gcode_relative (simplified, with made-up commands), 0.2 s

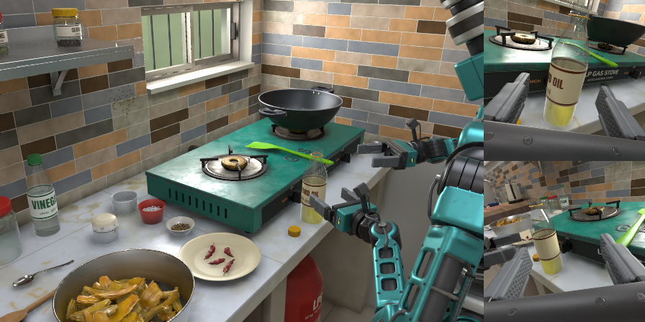R 357 -179 959, 71 71 0, 71 -71 1, 89. L 374 41 911, 86 -52 0, -52 -86 0, 86. Camera -8 992 1428, 52 -76 -39, -82 -57 1

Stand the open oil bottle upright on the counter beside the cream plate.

T1 G91 G1 X-0.2 Y-0.4 Z0.7
T2 G91 G1 X-0.2 Y-1.1 Z-0.8
